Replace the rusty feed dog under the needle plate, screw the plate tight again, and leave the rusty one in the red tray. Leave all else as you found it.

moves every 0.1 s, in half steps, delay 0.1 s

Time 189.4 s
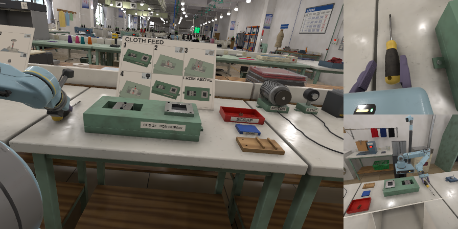C522 R418569418497557582600500504056e366515319

R501402494e522408470
R500396490
R498404482
R499422476
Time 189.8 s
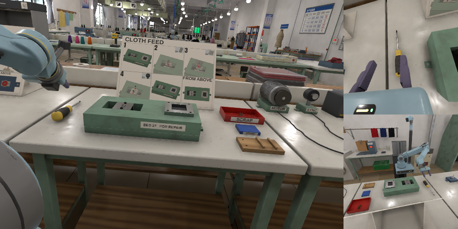C522 R417550416497557582600500504056e370499314

R497450470
R498476474
R499492486
hold
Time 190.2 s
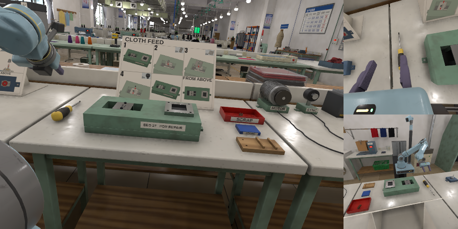C522 R417540410497557582600501504056e374487304

hold
hold
hold
hold
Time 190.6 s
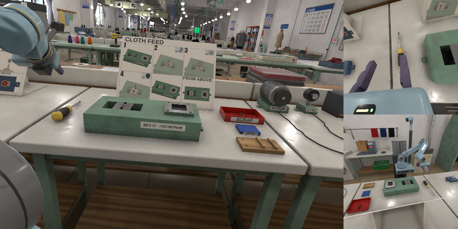C522 R417541410497557582600500504056e374487305

hold
hold
hold
hold
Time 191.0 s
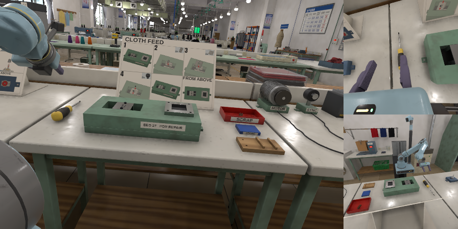C522 R417541410497557582600500504056e374487305

done
